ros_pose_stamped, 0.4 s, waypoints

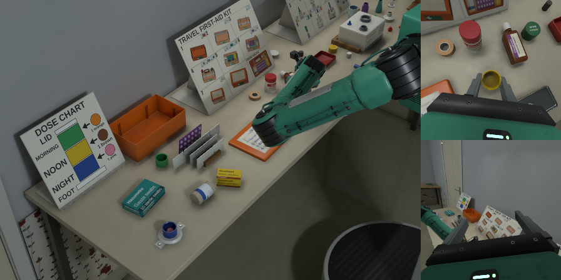R 501 -162 481, 66 75 -7, 73 -60 33, 110. L 574 -5 40, 47 -24 -85, -46 -89 0, 41. Base. Camera -461 1435 1319, 54 -53 -65, -70 -71 -1
right_pose: {position: {x: 0.5015, y: -0.1622, z: 0.4814}, orientation: {x: -0.606, y: -0.410, z: -0.659, w: 0.175}}
right_gripper: {position: 0.1100}
left_pose: {position: {x: 0.5740, y: -0.0050, z: 0.0403}, orientation: {x: 0.935, y: -0.228, z: 0.266, w: 0.064}}
left_gripper: {position: 0.0412}
base: {forward: 0.0000, left: 0.0000, turn_left: 0.000}

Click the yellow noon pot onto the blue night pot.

right_pose: {position: {x: 0.5008, y: -0.1611, z: 0.4819}, orientation: {x: -0.606, y: -0.411, z: -0.659, w: 0.174}}
left_pose: {position: {x: 0.5451, y: 0.1277, z: 0.0740}, orientation: {x: 0.955, y: -0.111, z: 0.272, w: 0.034}}
left_gripper: {position: 0.0308}
